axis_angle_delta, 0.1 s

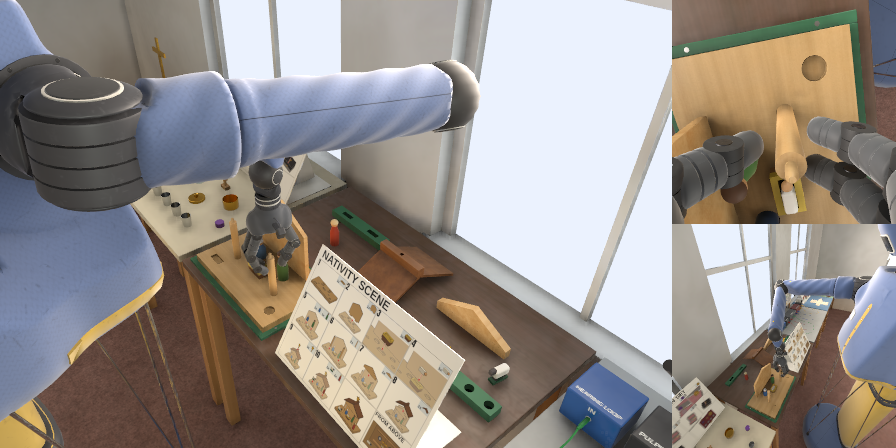R 539 -27 135, -2 1 -100, -88 48 2, 30, tips 0 -27 176, 15 26 178, -15 25 178. Base. Camera -199 -813 1048, 63 50 -60, 61 -79 -1

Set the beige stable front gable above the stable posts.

position: 0.0 -0.1 2.1; gripper: 3.0; thumb: 0.0 -0.1 0.0; middle: 0.0 0.0 0.0
base: 0.0 0.0 0.0
